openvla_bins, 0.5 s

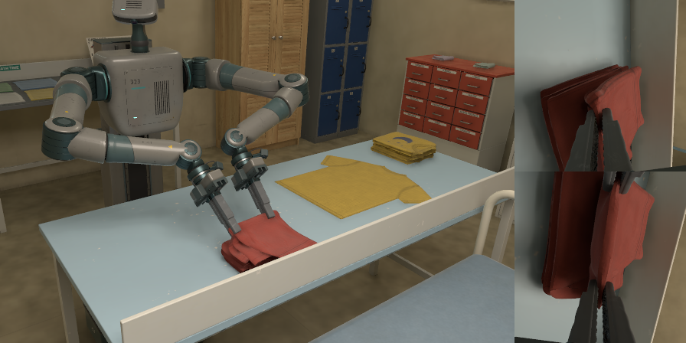R -64 164 1365, 54 83 -18, 50 -48 -72, 7. L 34 131 1456, 42 87 -27, 50 -47 -72, 7. Base. Camera 779, 3 -92 -39

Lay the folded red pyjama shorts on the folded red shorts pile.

122 134 137 125 129 126 13 122 133 137 126 129 125 14 128 128 128
